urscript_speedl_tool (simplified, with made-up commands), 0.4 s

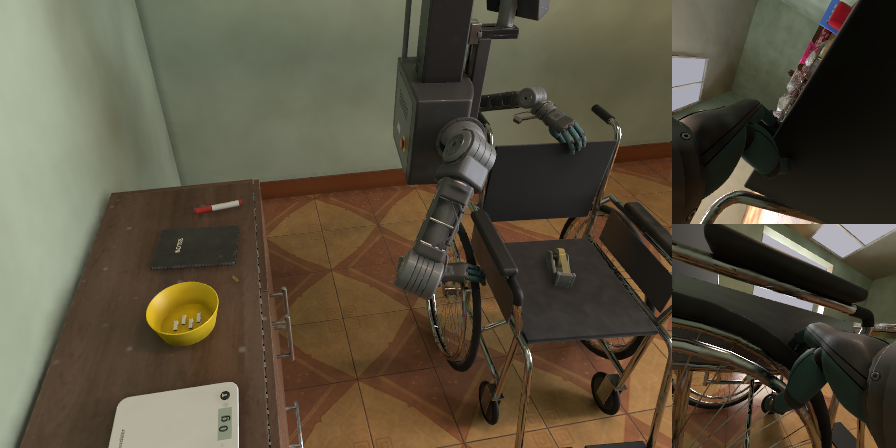R 432 1096 1108, 69 68 22, 71 -61 -35, 68, tips 16 4 124, 21 91 125, 4 83 126, -12 91 121. L 765 765 1367, 54 77 -35, -9 46 88, 19, tips 11 -28 123, 21 -59 125, 5 -63 125, -12 -69 122. Base. Camera 1609, -1 62 79, 100 1 0

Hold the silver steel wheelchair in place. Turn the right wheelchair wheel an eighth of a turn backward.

right: speedl(in_tool([0.000, 0.000, 0.000, 0.00, 0.00, 0.00]), a=5)
right: rq_move(13)
right: set_thumb([-0.001, -0.012, 0.000])
right: set_index([-0.001, 0.007, -0.001])
right: set_middle([0.000, 0.020, -0.002])
right: set_ring([0.000, 0.007, 0.001])
left: speedl(in_tool([0.000, 0.000, 0.000, 0.00, 0.00, 0.00]), a=5)
left: rq_move(127)
left: set_thumb([0.004, 0.011, 0.003])
left: set_index([0.000, -0.018, 0.000])
left: set_middle([-0.002, -0.020, 0.000])
left: set_ring([0.000, -0.008, 0.000])
set_base([0.000, 0.000, 0.000])
